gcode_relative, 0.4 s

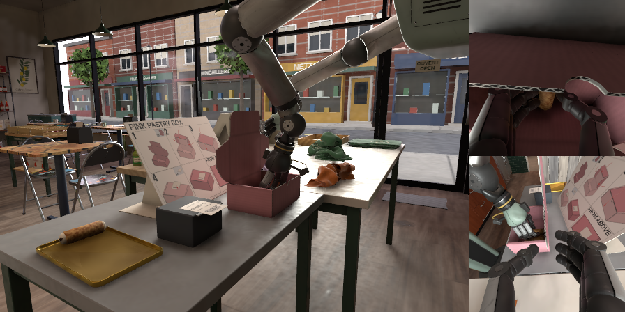R 612 -105 990, -20 85 -49, 97 22 -1, 27, tips 0 -23 145, 23 22 146, 0 22 146, -23 22 146. L 502 54 832, 33 8 -94, -22 97 0, 28, tips 0 24 144, 23 -21 146, 0 -22 146, -23 -18 146. Base. Camera -103 805 1115, 70 -70 -17, -71 -71 -1

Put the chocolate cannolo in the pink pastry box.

T1 G91 G1 X0.0 Y0.0 Z0.0 A0.0 B0.0 C0.0 S27.3
T2 G91 G1 X0.0 Y-0.1 Z3.0 A0.0 B0.0 C0.0 S35.5
T2 M100 (thumb) 0.0 2.3 0.3
T2 M100 (index) 0.0 -1.3 -0.2
T2 M100 (middle) 0.0 -2.3 -0.2
T2 M100 (ring) 0.0 -2.0 0.0
